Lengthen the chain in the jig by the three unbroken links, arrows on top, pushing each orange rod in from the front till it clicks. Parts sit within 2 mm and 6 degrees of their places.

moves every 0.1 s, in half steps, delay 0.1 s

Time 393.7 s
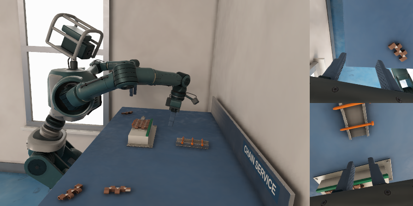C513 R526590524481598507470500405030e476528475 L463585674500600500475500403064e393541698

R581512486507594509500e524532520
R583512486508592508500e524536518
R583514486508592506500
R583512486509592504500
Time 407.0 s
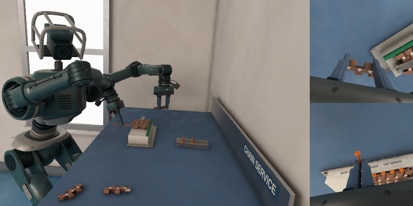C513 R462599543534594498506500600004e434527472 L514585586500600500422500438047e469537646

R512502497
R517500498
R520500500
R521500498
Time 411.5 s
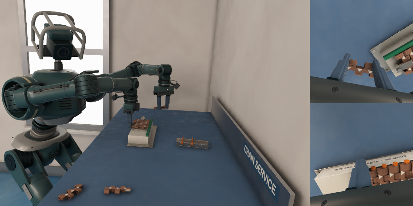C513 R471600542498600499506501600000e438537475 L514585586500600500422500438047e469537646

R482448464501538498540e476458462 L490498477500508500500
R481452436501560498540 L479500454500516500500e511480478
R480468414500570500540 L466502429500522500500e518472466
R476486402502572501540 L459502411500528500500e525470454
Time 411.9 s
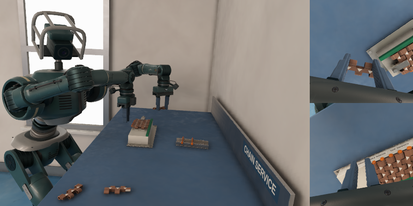C513 R466589532500600500539500592025e431528463 L511585579500600500417500445047e472533642

R476496399502572501534 L456504406500532500500e529472445
R477496398500572500500 L457504405500532500500e529474439
R476496399500572500500 L456504406499530502500e527472431
R476496399502570501500 L456504406499530502500
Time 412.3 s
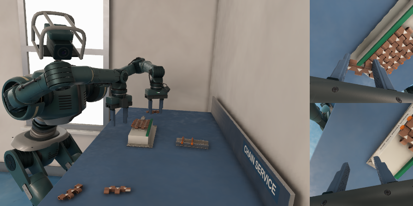C513 R461588509500600501582500558061e418525444 L501586558500600501406500466047e478527627

R476496399500570503500 L456504406497532500500
R476496399499572502500 L457508405497532500500
R476496399500572500500 L458510406500530500500
R477496398500572500500e422500454 L459514409500530500500e514490412
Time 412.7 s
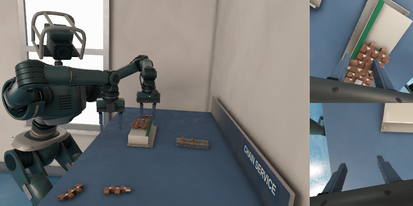C513 R456587490500600501599500514064e406525434 L492587540500600500401500486047e482524614

R479496399500570500500e426500462 L467518427500526500500
R476494399500570500500e425504466 L476520449498518499500
R476496399500570500500 L488514476497510500500
R478496400499570502500 L496506495
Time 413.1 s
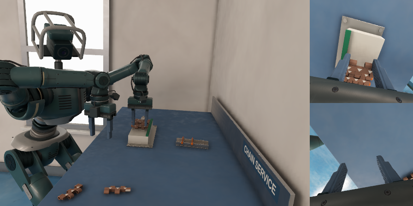C513 R450586465501600501589500454064e385527423 L484591523500600500400500506047e485524597

R478496400499570502500
R476496399500570500500
R474496398500570500500
R476496402500568500500e456512492
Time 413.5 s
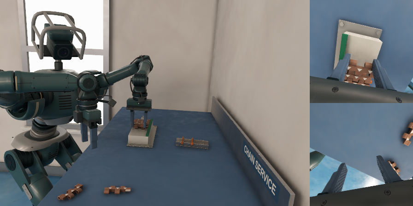C513 R445586442500600500552500415064e372532418 L484592523500600500400500507047e485524598

R482496418500558500500
R486496439500542500500
R494500468499522502500
R499500492
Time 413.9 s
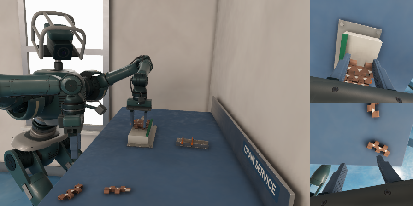C513 R441585427500600500517500402064e367533417 L484592523500600500400500507047e485524598

hold
hold
hold
R500500500
L499510504
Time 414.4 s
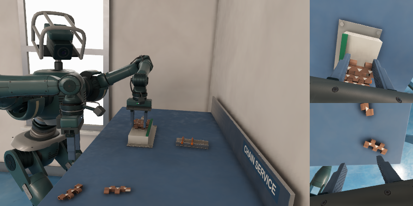C513 R441585426500600499514500401064e367533417 L484592523500600500400500507047e485524598

L497528510502500501500
L496534512
L497526508
L500514503
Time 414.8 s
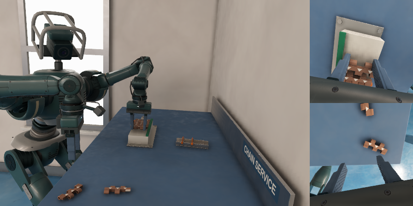C513 R441585426500600499515499401064e367534417 L484596525499600500400499507047e486526598

L505506504
L506502509
L504502515
L502502517
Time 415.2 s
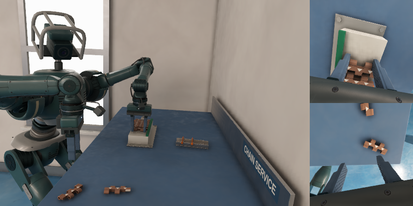C513 R441585426500600499515500401064e367533417 L484598526499600500400499507047e486527600

L502502511
L502502507
hold
hold
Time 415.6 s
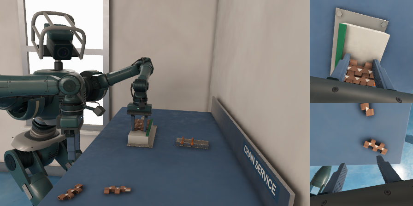C513 R441585426500600499515500401064e367533417 L484598529499600500400499507047e486527602

hold
L502502501500500500510
L502502501500500500508
hold
hold
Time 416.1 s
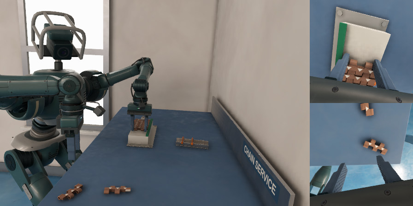C513 R441585426500600499515500401064e367534417 L485599529499600500400499507055e486527602

L498490499
L498476499
L506462499
L517454498500502500500
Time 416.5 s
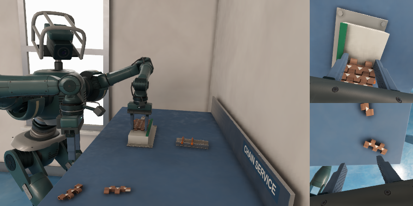C513 R441585426500600499515500401064e367534417 L485596529499600500400499507055e486526603

L542462494500504500500
L577482488500504500500e502502484
L599496485500504500475
L605500484500506500500
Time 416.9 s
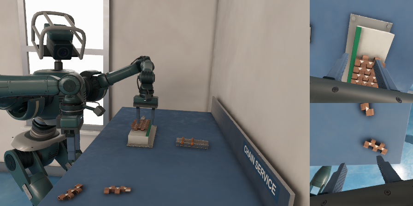C513 R441585426500600499515499401064e367534417 L497589527499600500400499509055e486526600

L605504484501506498500
L608510484501504498500
L605520484500504497500
L602532484500506497500
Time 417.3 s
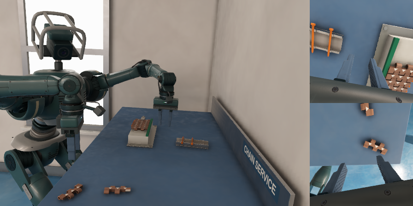C513 R441585426500600499515499401064e367534418 L520590523499600501401499513030e488533589

L585540487
L563542490501504498500
L538532493
L515516496
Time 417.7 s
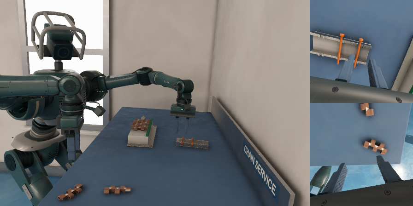C513 R441585426500600499515499401064e367534418 L537598521499600501401499516030e489541577

hold
L500500500498500499500
hold
hold
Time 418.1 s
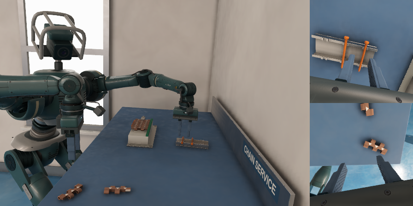C513 R441585426500600499515499401064e367534418 L538599520500600501401500517030e489541577

L495514496500500500488
L492528494
L494530495
L498524499
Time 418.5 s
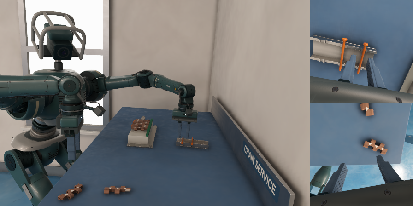C513 R441585426500600499515500401064e367534417 L537602520500600500401500517019e489543578

L500516500
L500510500
hold
hold
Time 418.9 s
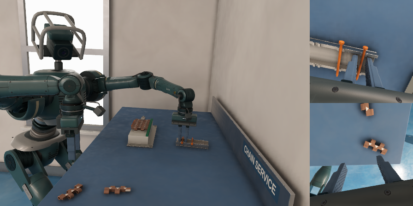C513 R441585426500600499515500401064e367534418 L537606520500600500401500517018e489544578

L500500500500500500482
hold
hold
hold
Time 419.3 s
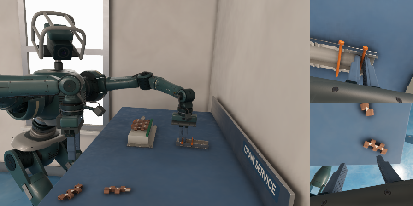C513 R441585426500600499515500401064e367534418 L537606520500600500401500516005e489544578

hold
hold
L494476501500508500500
L483450502500516500500
L457434510500532500500e496450542
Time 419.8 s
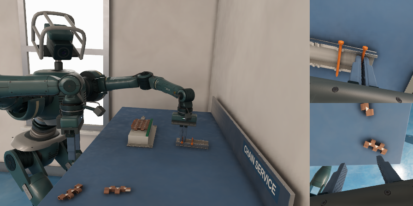C513 R441585426500600499515500401064e367534417 L536603520500600500402500521004e489541579

L430436517500548500500e496446562
L409450524500556500500e494452571
L401468525502558501500
L395484526500558503500
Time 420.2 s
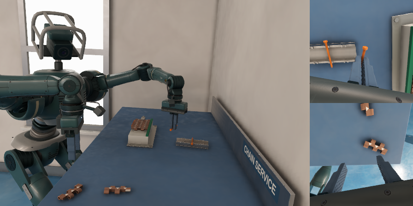C513 R441585426500600500515500401064e367534417 L522591523501600500413501549004e488533590

L391494525500558503500
L391500525502556501500
L391500525502556501500
L391500525502558501500e492490534
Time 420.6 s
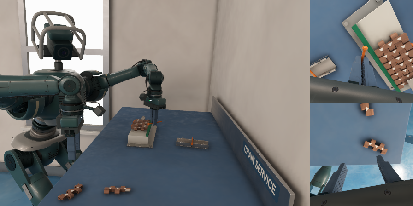C513 R441585426500600500515500401064e367534417 L496589529501600500446500584004e486529605

L391500525500556500500e491488526
L391500525499556502500e492492517
L393502525500556503500e496494509
L412506521502546501500e497494500
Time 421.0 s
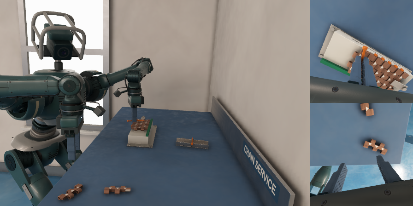C513 R441585426500600500515500401064e367534417 L475589534502600500481501598004e485527609

L434508515502534501500
L464506508500520503500
hold
hold
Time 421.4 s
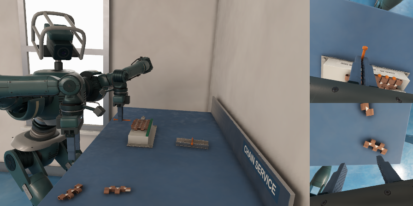C513 R441585426500600499515500401064e367534418 L461590538501600500507500600004e485527609

hold
L500516497
L500530497
L500536497498498499500
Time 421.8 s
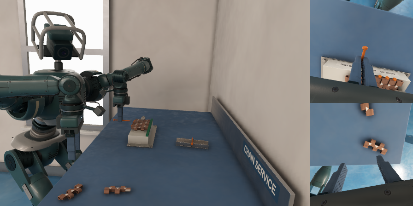C513 R441585426500600499515499401064e367534418 L460593538501600500508500600004e486528608

L500532497
L504522498
L508514499
L511506498
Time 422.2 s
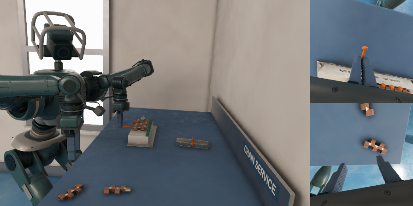C513 R441585426500600499515499401064e367534418 L461598537501600499507501600004e487530607

L513502500
L517500500
L520500500
L521500498
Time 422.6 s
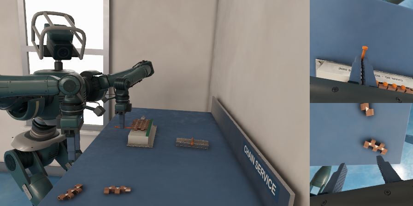C513 R441585426500600499515500401064e367534418 L464599537501600499507501600004e487532608

L524500498
L524500498e498496503
L521500498
L513500500
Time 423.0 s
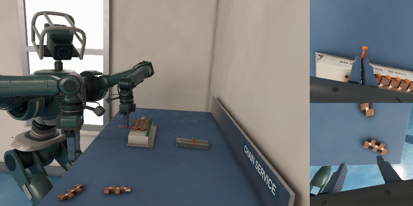C513 R441585426500600499515499401064e367534418 L469599537501600499507501600004e487532609

hold
hold
hold
L500500500500500500513
hold
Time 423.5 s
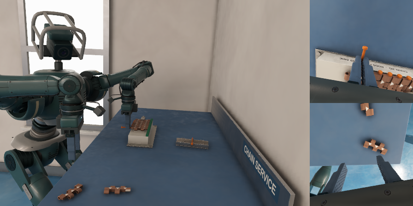C513 R441585426500600499515500401064e367534417 L470599537501600499507501600004e487532610

hold
hold
L487500500
L464500501
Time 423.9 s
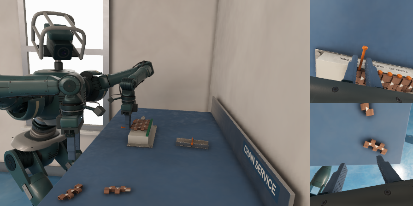C513 R441585426500600499515500401064e367534417 L470599537501600499507501600017e487532610

L448500503502500501500
L445500503
L456500502499500502483
L477500500
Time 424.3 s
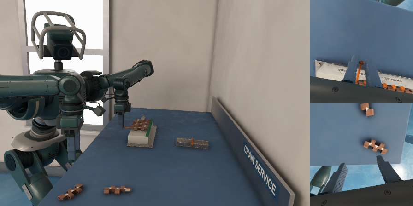C513 R441585426500600499515500401064e367534417 L459599537501600500507500600017e487530606

L494500501
L503500500
L511500498
L521500498
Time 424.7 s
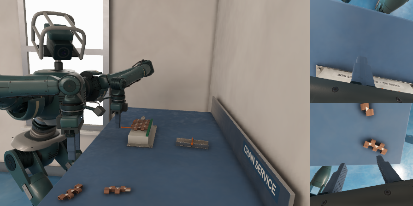C513 R441585426500600499515500401064e367534418 L458599537500600499507501600000e487530606

L526500499
L526500499
L528500499501500498500
L528502499
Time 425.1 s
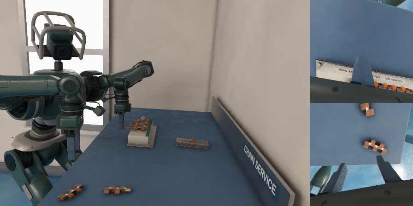C513 R441585426500600499515499401064e367534418 L463599537500600499507501600000e487532608

L527500498
L526500499e498498506
L523500500
L516500499
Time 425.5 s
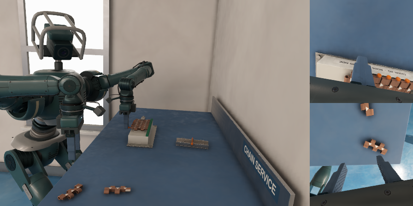C513 R441585426500600499515500401064e367534418 L470599537500600500507500600000e487532609

L511500498
L511500498
L514500498
L520500497
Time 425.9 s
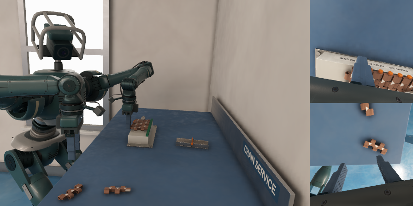C513 R441585426500600499515499401064e367534418 L471599537500600500507500600000e487533610

L520500497
hold
hold
R512518484500518500500 L507500498
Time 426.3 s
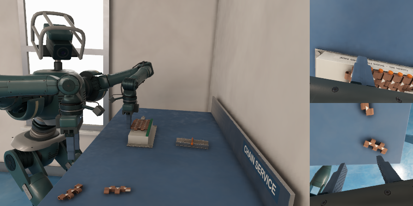C513 R441585426500600499515499401064e367534418 L471599537498600500508500600000e487533610

R521538466503538500500 L496498499
R526556449503556500500 L489480502500496497500
R526566442501568498500 L491460508500492500530
R523562450501562498500e526508499 L512446524500478500500
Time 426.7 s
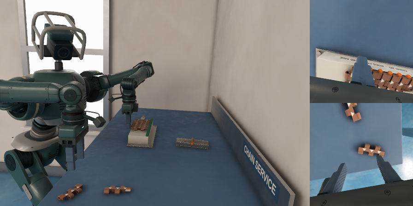C513 R445592420500600500489500401064e369536417 L470597537500600500506500600000e487532610

R518550463500546500500 L537442541500462500500
R510526483500524500500 L555460554500456500500
L565482564501456498500e477506568
L570494570501456498500e475512566
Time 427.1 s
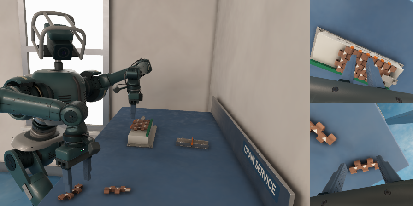C513 R448603412500600501455500411064e374537417 L477586545500600499482501598027e483530620

R500498500498500499500 L571496569500456500500
L569498567500456500500
L569500567503456500500
L569498567501456498500
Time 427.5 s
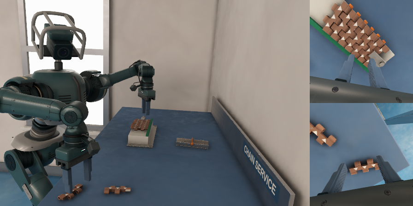C513 R448603412500600500455500411064e374537417 L494585562500600500446500584030e477535636

L569498567500456500500
L568498569500456500500e482510527
L566500565501458498500
L555498554501464498500
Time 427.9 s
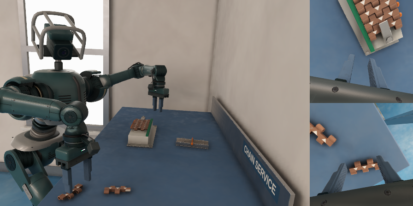C513 R448603412500600500455500411064e374538417 L510585577500600500421500561030e473539643

L538500539503474500500
L522500521
L508500506500496500500
hold
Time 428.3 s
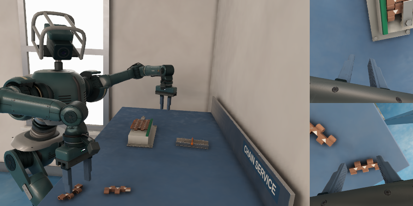C513 R448603412500600500455500411064e374538417 L517585584500600501412500548030e472539643

hold
R493520502500498500494
R486538502499498502500
R489538502
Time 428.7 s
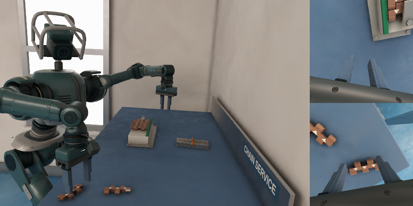C513 R447606412500600500456500410058e373539416 L517585584500600500412500548030e472539644

R496528502
R500516500
R500510500
hold
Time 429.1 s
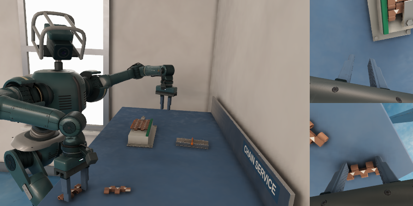C513 R446611412500600500456499410058e373540416 L517585584500600500412500548030e472539643

hold
R500500500500500500460
R501500498500500500460
R501500498500500500460
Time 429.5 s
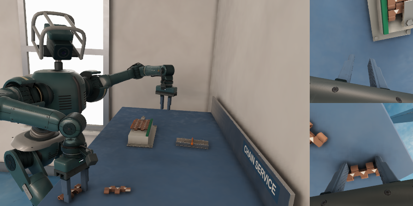C513 R446611412500600500456499410053e373541416 L517585584500600500412500548030e472539643

R500500500500500500460
R499498502500500500490
R500498500500500500490
R500500500500500500490
hold
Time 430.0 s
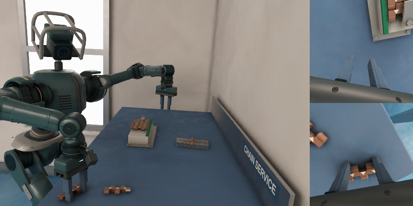C513 R446611412500600500456499410047e373541416 L517585584500600500412500548030e472539643

hold
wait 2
R502476507500504500500
R505448516500510500500
R512428537501520498500
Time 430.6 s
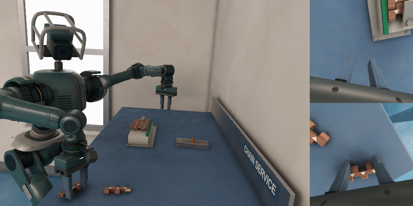C513 R447608413500600500453499412047e373540416 L517585584500600500412500548030e472539643

R519426557503526500500
R527448581502530501500
R533476595502530501500
R536488602502530501500
